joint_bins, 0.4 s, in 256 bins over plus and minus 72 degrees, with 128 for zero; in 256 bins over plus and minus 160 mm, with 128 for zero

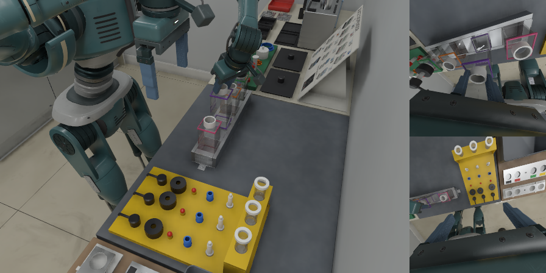R joints 128 51 -101 115 -60 97 -117, 366 -199 431, 0 0 -100, 0 -100 0, 110. L joints 90 26 -101 99 -75 98 -137, 365 119 210, -37 22 -90, -50 -87 -1, 36. Torso joints 468. Base. Camera 626 -636 740, -29 68 -68, 92 39 0

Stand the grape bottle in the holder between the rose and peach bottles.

128 128 128 128 128 128 128 255 127 128 127 128 127 127 127 60 128 128 128 128
